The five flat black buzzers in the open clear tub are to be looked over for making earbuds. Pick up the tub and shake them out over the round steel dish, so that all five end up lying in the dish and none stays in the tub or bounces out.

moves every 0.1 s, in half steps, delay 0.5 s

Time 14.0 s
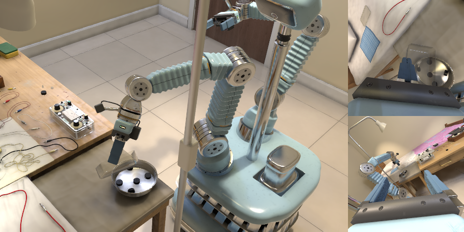C539 R549671614434507425433539563094e653660612 L467708454471582451505553585000e558654512

L433522510516474530500
L435528510516474530500
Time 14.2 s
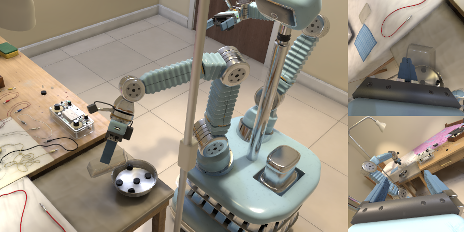C539 R549671614434507425433539563094e653660612 L461709455469582452491547588000e554653511

L442542508516476530500
L452554506518478529500
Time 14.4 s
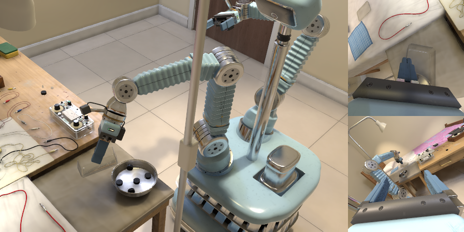C539 R549671614434507425433539563094e653660612 L454711456466582453478541588000e549654510

L465560504518478529500
L476560503519480527500
